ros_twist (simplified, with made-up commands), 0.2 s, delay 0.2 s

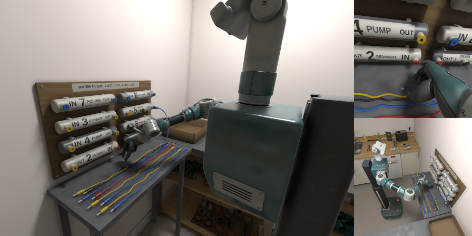R 640 -36 68, 8 46 -88, 97 -24 -4, 10, tips 15 29 125, 15 65 125, 6 44 74, -10 40 66, -22 39 60. Base. Camera -34 412 505, 58 -77 -27, -79 -61 5

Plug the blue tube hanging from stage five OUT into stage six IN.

twist: {linear: {x: 0.022, y: 0.076, z: -0.094}, angular: {x: -0.01, y: -0.07, z: 0.00}}
gripper: {position: 0.000}
thumb: {thumb_x: 0.001, thumb_y: 0.017, thumb_z: 0.000}
index: {index_x: 0.000, index_y: -0.018, index_z: 0.000}
middle: {middle_x: 0.000, middle_y: 0.000, middle_z: 0.000}
ring: {ring_x: 0.000, ring_y: 0.000, ring_z: 0.000}
little: {little_x: 0.000, little_y: 0.000, little_z: 0.000}
cmd_vel: {linear: {x: 0.000, y: 0.000}, angular: {z: 0.00}}
